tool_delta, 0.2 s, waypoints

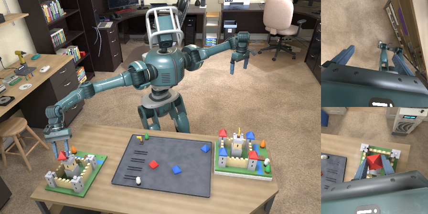R -517 810 806, 9 87 -49, -99 1 -17, 39. L 460 691 1377, 1 100 0, -84 0 -55, 110. Base. Camera 1006, -3 57 82, 100 5 0

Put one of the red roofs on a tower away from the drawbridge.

R505548512486501523489 L500500500 B500500500
